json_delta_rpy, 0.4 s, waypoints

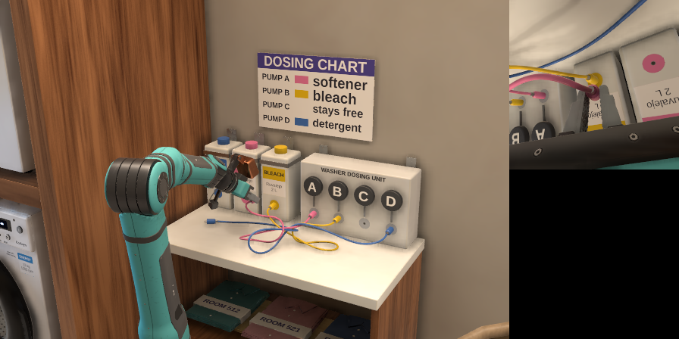R 598 150 111, 77 -12 -63, 16 99 0, 16. Camera -843 -1021 859, 74 59 -33, 62 -78 -3

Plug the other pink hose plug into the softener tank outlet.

{"arm": {"position": {"x": 24.0, "y": 89.5, "z": -35.0}, "rotation": {"roll": 0.3, "pitch": 0.0, "yaw": 15.5}, "grip": 0.00}}
